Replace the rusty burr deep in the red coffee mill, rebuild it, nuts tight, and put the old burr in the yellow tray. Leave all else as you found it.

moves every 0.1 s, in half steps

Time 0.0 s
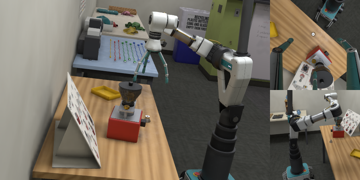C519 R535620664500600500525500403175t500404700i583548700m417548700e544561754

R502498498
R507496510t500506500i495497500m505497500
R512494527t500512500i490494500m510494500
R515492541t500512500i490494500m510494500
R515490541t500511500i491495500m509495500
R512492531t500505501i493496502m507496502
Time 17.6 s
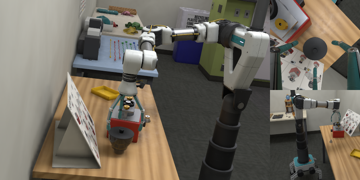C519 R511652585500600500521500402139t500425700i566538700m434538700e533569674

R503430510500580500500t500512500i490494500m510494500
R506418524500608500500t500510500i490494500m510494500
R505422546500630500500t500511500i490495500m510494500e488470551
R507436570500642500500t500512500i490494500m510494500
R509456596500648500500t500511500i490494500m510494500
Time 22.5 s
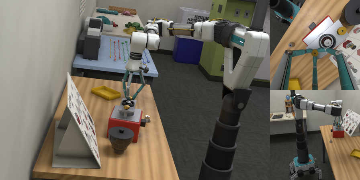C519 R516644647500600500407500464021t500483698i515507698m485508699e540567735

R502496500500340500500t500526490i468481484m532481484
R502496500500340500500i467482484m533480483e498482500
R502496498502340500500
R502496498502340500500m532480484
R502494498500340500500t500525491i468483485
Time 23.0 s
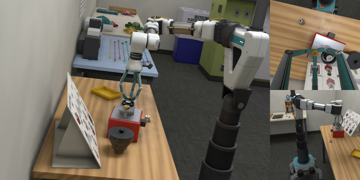C519 R516644647500600500487500401020t500484698i515507698m485508699e539565735

R502496498500340500500
R502496498500340500500e500486504
R502496498500340500500t500524491i468484485m531480484
R502496498500340500500
R502496498500340500500
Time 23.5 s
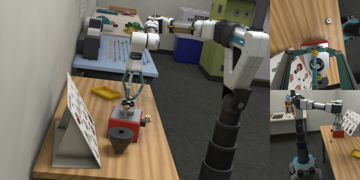C519 R516644647500600500581500441020t500484698i514507698m485508699e539562735

R502496498500340500500e498484498
R502494496500340500500
R502494496500340500500
R502494496500340500500
R504496498500340500500
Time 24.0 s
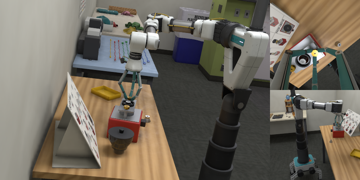C519 R515644647501600500590499543020t500484698i514508698m485508699e539560734

R504496498500366500500e500492500
R504496498500412500500
hold
Ri469484485m533481484
R504496498500494502500
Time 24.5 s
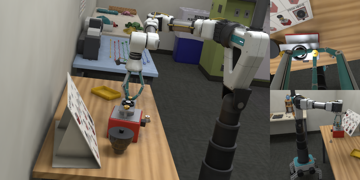C519 R515644647501600501559499580020t500484698i514508698m485508699e539559734

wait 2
R504496498500500500500
Rt500512496i483492493m517490493
R504496498500504500500t500501500i500500501m500500501
Rt500499500i501500500m499500500
R504496498500506500500t500498500i501500500m499501500
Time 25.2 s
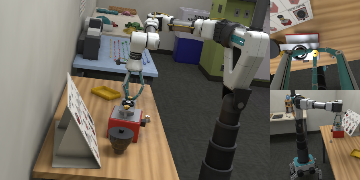C519 R515644647500600501560500580024t500482698i516509699m483509699e539559734

R504494498500530500500i501500499m499501499
R502490498500576500500t500498500i501501500m498501500
R502486500500618500500i501501499m498501500e502498506
R502488500500644500500t500499500
R502490500500654502500i501501500m498501500
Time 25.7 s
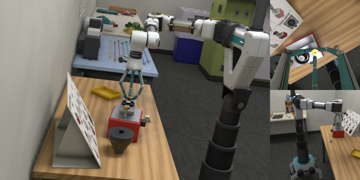C519 R516643647500600500591500542029t500480698i518510698m481510699e539559734

R502494500500658502500t500498500i502501500
R502496500500660502500t500497501i502502501m499501500
R504498498500660500500e502508502
R504498498500660500500
R502498498500660500500t500499500m499501500
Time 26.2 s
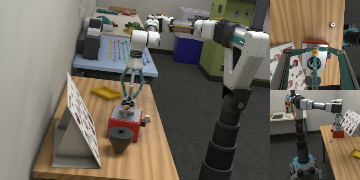C519 R515642647500600500580500440034t500477699i520512699m480511699e539561735

R502498498500660500500
R502498500500660500500e502510502
R502498498500660500500
R502496498500660500500
R502496498500660500500
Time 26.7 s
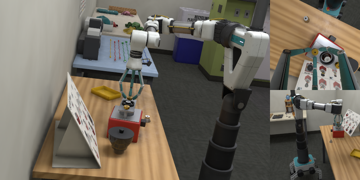C519 R515642647500600500486500401035t500476699i520512699m479512699e539563735

R502498500500660500500e502508502
R502498500500660500500
R504498500500660500500
R504498498500660502500
R504498498500660502500e504512506
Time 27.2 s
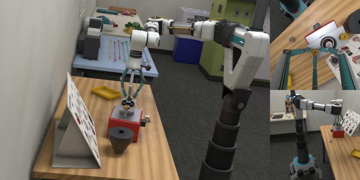C519 R515642647500600500406500466035t500476699i520512699m479512699e540565735

R502498498500660500500
R502500498500660500500
R502504500500660500500e504516504
R502508498500660500500
R502508498500634500500
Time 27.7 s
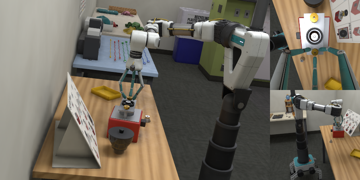C519 R515643647500600500425500566035t500476699i520512699m479512699e540568735

R504506498500590500500
hold
hold
hold
hold
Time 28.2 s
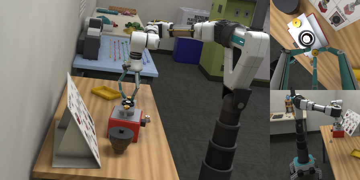C519 R516644647500600500456500590035t500476699i520512699m479512699e540570735

R502498500
Rt500504500i496497500m504498500
hold
Rt500504500i496498500
Rt500504500i496498500m503498500
Rt500504500i496498500m503498500
Rt500499500i500499500m503498500
